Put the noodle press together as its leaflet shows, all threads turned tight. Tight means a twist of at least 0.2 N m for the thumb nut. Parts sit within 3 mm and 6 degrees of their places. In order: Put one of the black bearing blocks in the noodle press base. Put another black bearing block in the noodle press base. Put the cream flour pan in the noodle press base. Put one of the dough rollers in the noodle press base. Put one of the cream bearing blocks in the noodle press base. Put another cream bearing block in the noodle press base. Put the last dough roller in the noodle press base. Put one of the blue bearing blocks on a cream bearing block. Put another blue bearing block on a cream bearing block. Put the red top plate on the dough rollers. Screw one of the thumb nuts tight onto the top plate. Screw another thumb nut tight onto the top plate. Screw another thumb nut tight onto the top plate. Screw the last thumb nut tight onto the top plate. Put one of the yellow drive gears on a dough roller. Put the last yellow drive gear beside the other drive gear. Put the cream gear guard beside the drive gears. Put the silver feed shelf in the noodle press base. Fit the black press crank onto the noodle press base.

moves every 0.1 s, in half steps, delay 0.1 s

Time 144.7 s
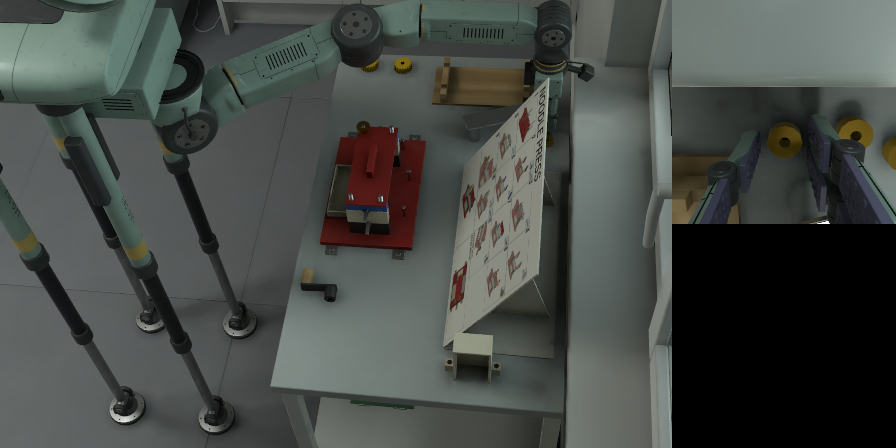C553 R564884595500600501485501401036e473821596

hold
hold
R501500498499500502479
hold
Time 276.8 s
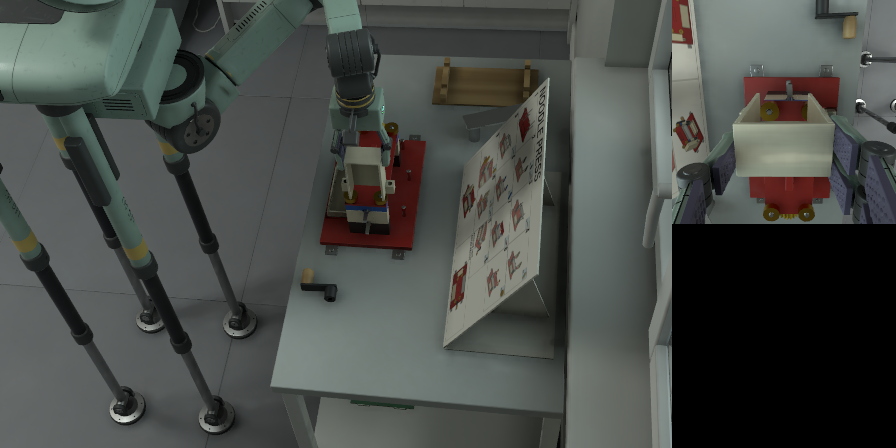C553 R475829536500600500401500515063e451798620

R514496608e429506568
R514500608e420498563
R515502606e418494555
R514504608e415492547
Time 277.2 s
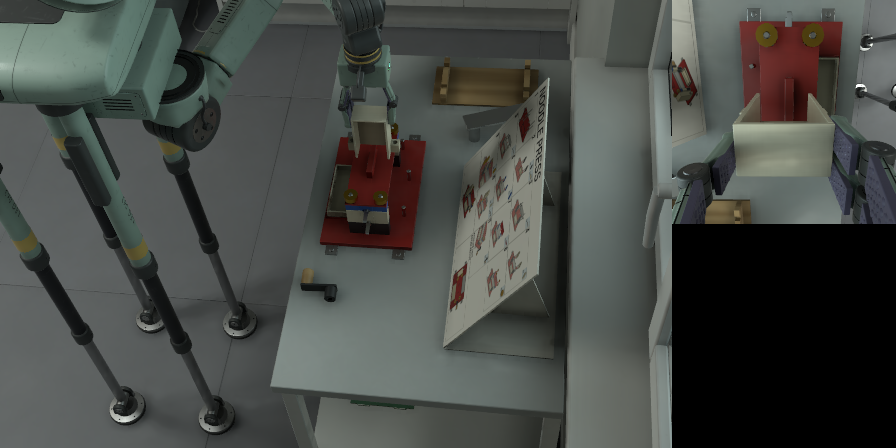C553 R478829556500600500401500515063e438798631

R511506606e421498541
R509508592e439508533
R506516572e449504522
R503540545e458498514
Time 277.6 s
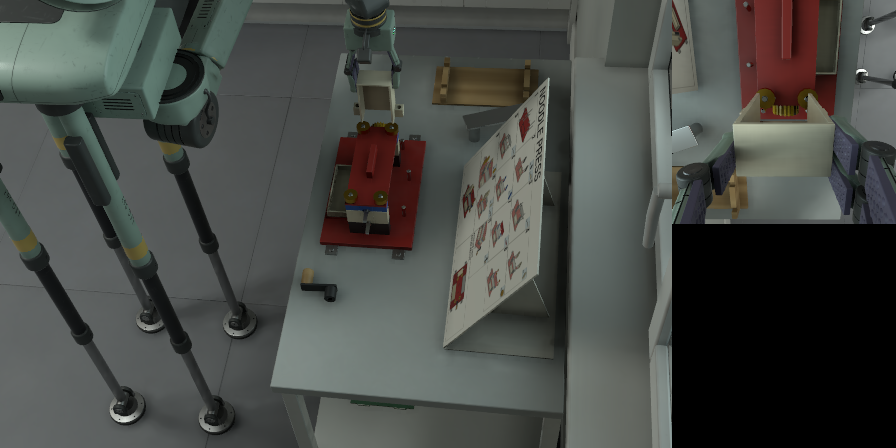C553 R481831580500600500401500515063e419799642

R502562522e474512513
R502582513e485534519
R501588510e492544519
R498570495
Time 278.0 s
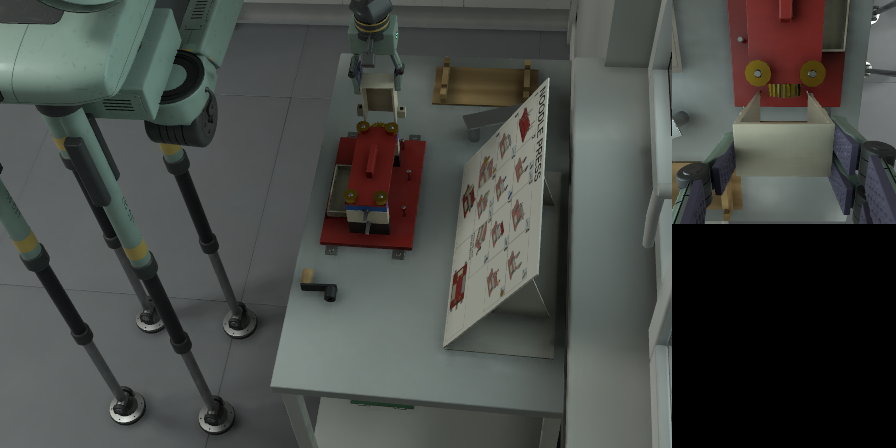C553 R481846586500600500401500515063e416804645

R496544482
R495522484
hold
hold
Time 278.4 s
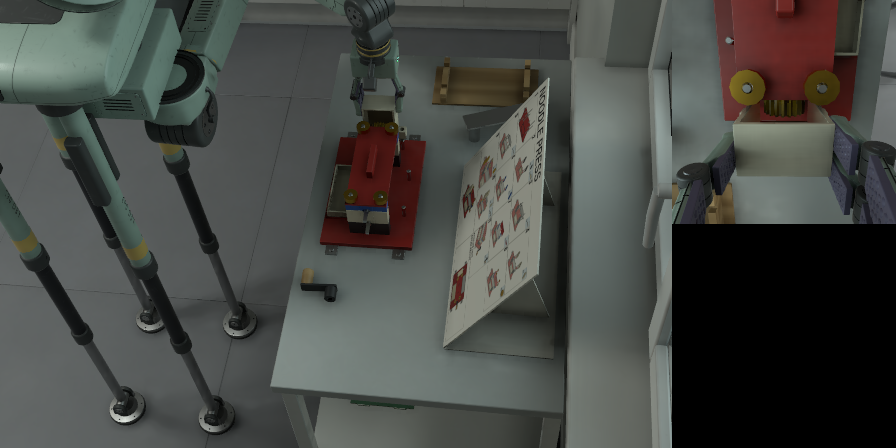C553 R481854583500600500401500515063e417807645

hold
R499502497
R500506496499500502500
R499510497
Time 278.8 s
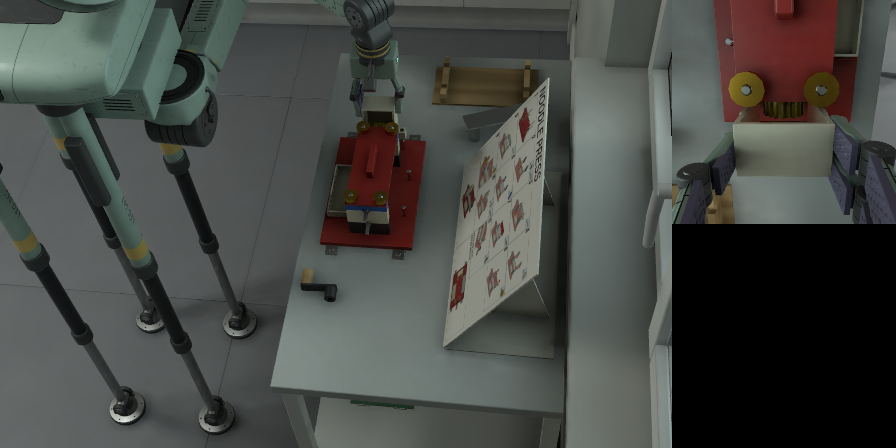C553 R481854583500600500401500515063e417807645

R498514499
R500524500
R500532500
R500530500
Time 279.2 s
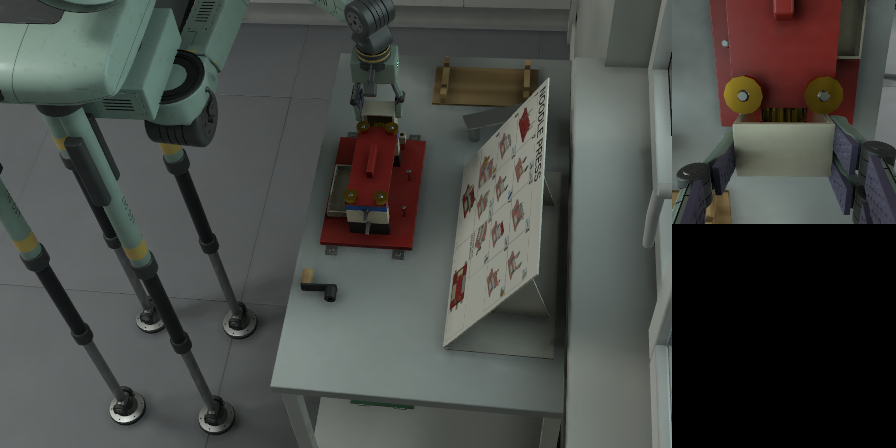C553 R481859583499600500401499515063e417809646

R498522499
R498510499
hold
hold
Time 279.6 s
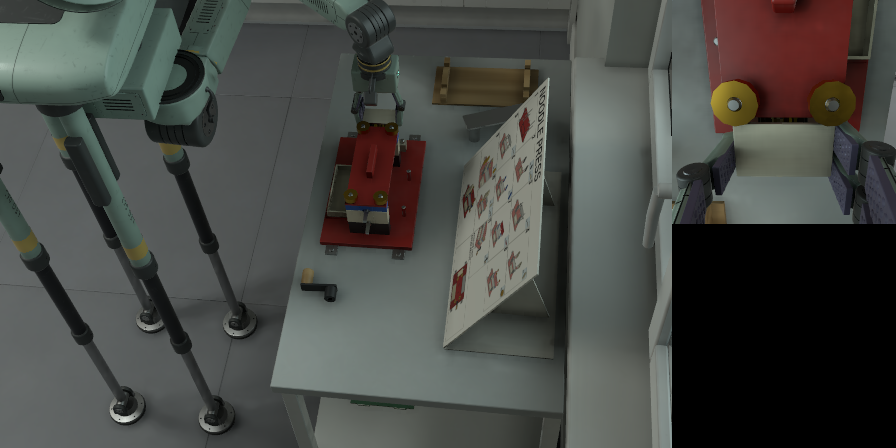C553 R480863583500600500401500515063e417811646

R500500500500500500513
hold
hold
hold
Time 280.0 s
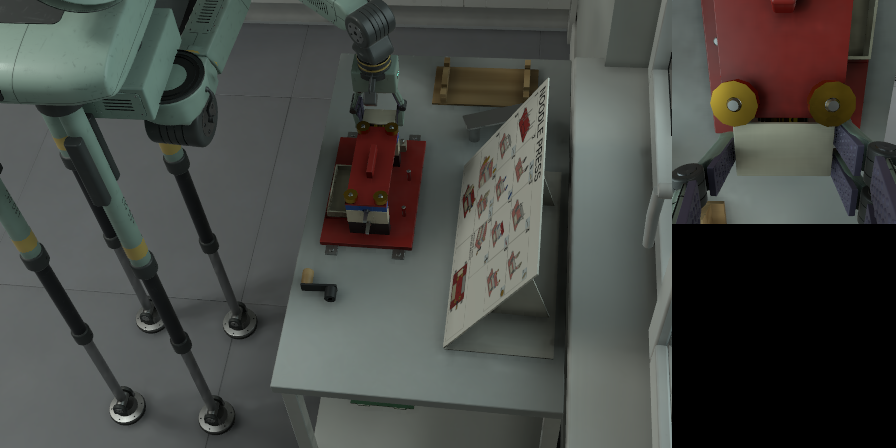C553 R480863583500600500401500515076e417811646

R500496500
R500478500
R502458501502502501500
R512448500504510502500
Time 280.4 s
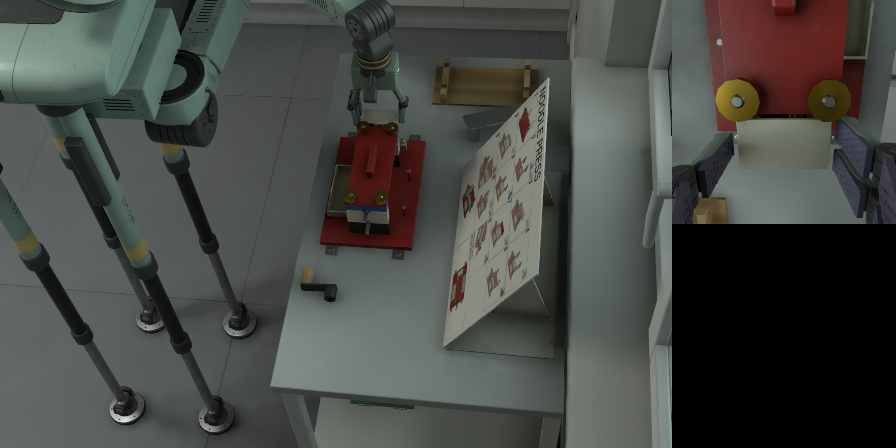C553 R481858583500600500401500515076e417808646

R527450501506520501492
R552472501511538504500
R572496501517554507485
R590512501522568510500
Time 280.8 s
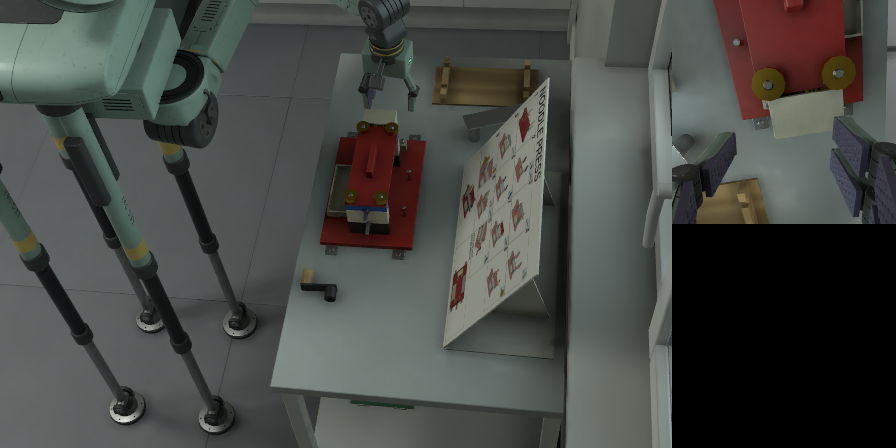C553 R489851583498600507407496536069e424805642

R598518501525574513492e592488441
R598530501523572517500e583472431
R597540503522570519496e579484429
R594546503523570521500
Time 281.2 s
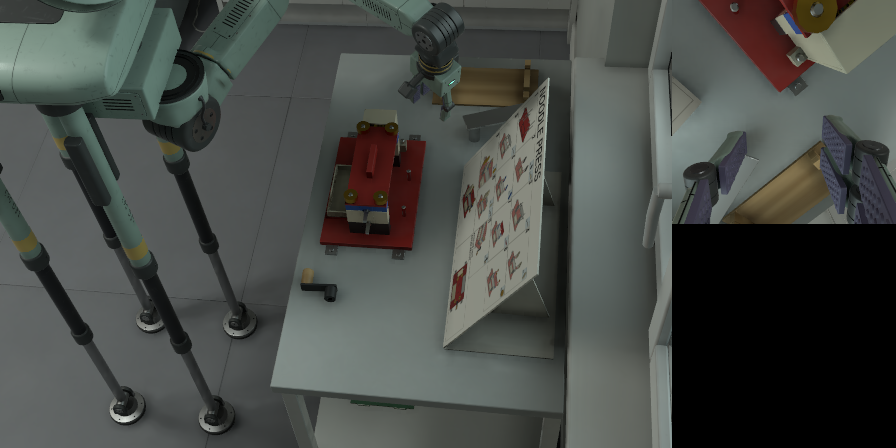C553 R509856583494597525439477576056e443802630

R589546503520566522500
R572536503515552518500
R551526503511538513500
R525512500508520507500
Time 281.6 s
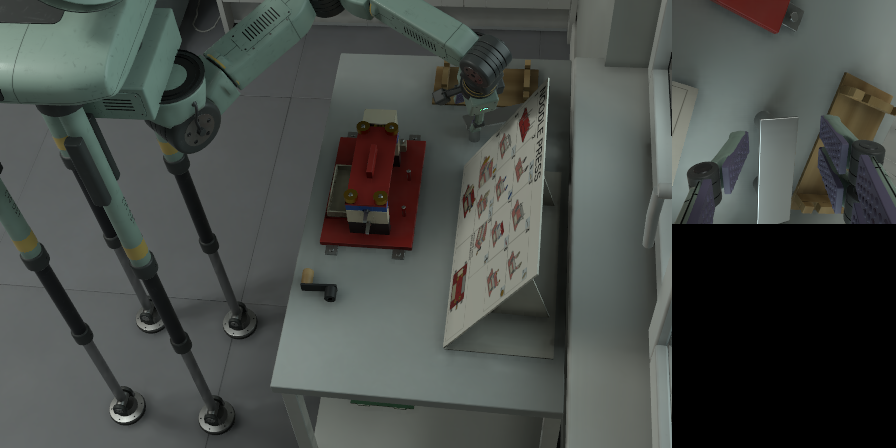C553 R527865584493591540484459590054e460806614

R509506500504506500497
hold
hold
hold
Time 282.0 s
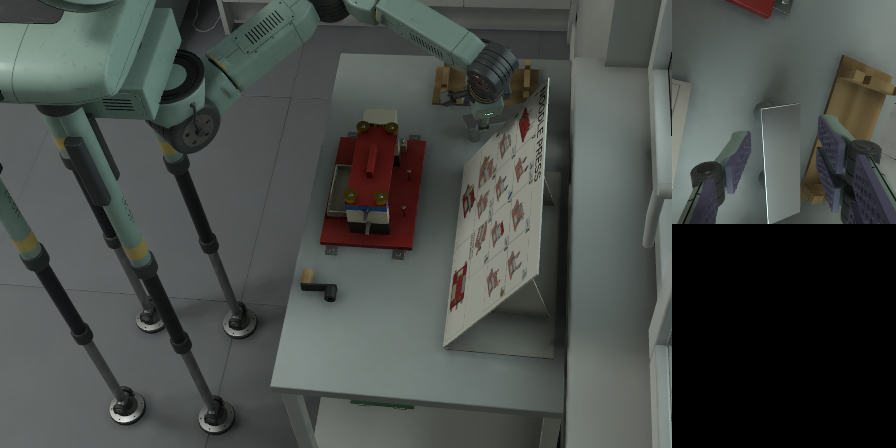C553 R529866584494590542486457589051e461806613

hold
R499510502498496499500
R497522505498494499500
R497534514499496502500
R497542519
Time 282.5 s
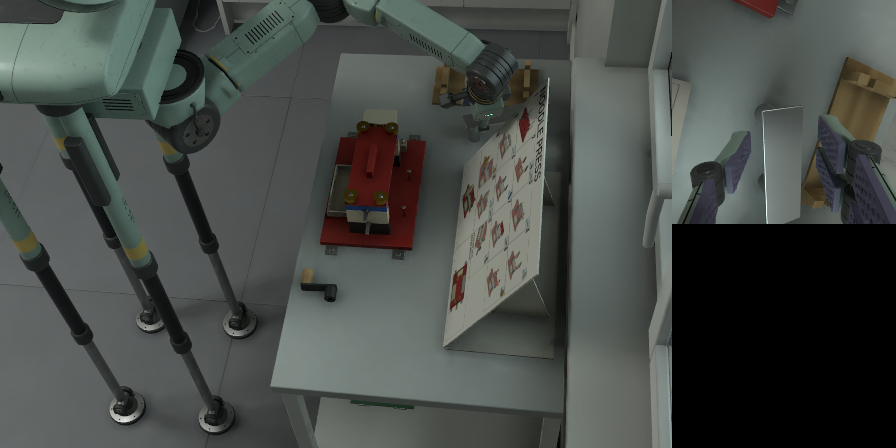C553 R528869585493591542484458589051e461808614

R498538517
R497530514
R498516508
hold
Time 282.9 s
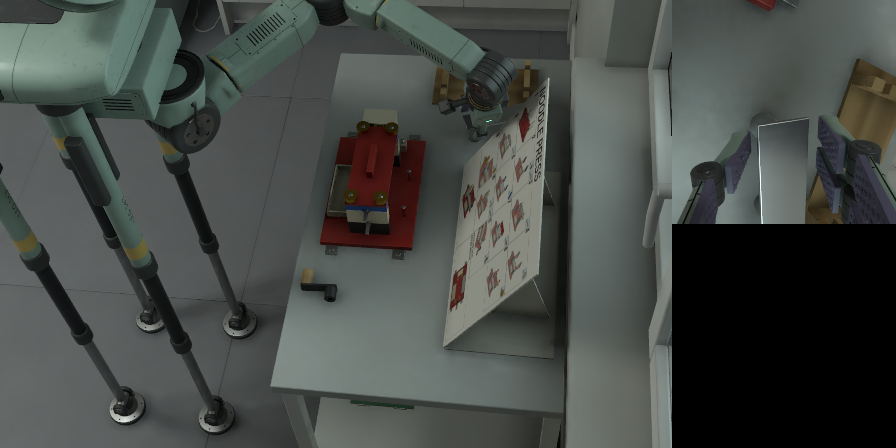C553 R528876588492591541484458589051e460811616

hold
R501498498500500500476
hold
hold
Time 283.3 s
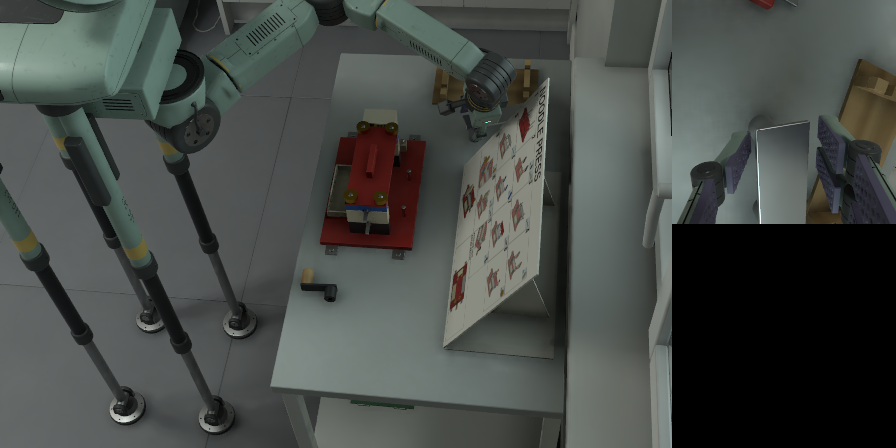C553 R528877588492591541484458589050e460811616

hold
hold
R499502502
hold
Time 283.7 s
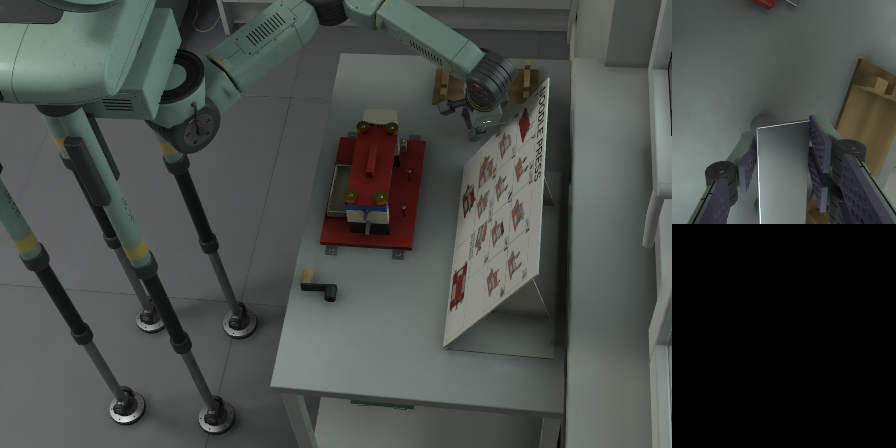C553 R528876588492591541484458589037e460811616

hold
R499500502
R499488502
R500472500
